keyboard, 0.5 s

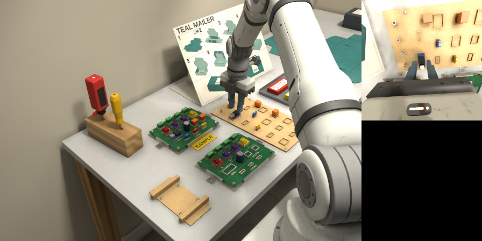R 162 674 987, 0 100 0, 70 0 -72, 25. Base. Camera 715, -2 59 81, 100 4 0

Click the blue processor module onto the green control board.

> d1 f15 w1
